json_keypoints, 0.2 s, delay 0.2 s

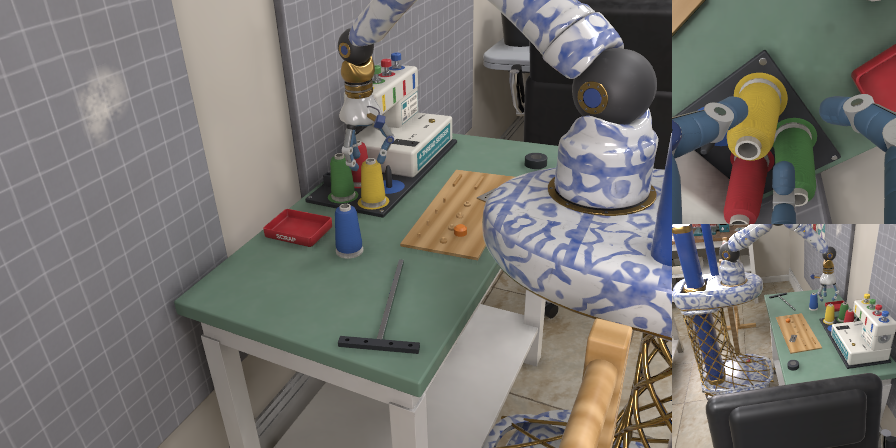R 584 -156 888, 1 0 -100, 90 43 1, 58, tips 0 -37 147, 32 18 146, -32 18 147. Base. Camera -82 960 1470, 49 -72 -50, -85 -51 -10
{"arm": {"points": [583.0, -155.7, 1008.5, 549.5, -172.5, 888.0, 619.5, -138.8, 888.9], "thumb": [0.0, -36.8, 146.8], "index": [31.8, 18.0, 146.3], "middle": [-32.2, 18.5, 146.8]}, "base": [0.0, 0.0, 0.000]}

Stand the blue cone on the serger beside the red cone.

{"arm": {"points": [561.4, -56.1, 1012.8, 524.9, -66.2, 892.5, 599.6, -46.3, 893.0], "thumb": [0.0, -36.6, 146.9], "index": [31.8, 17.8, 146.2], "middle": [-32.0, 18.5, 146.9]}}
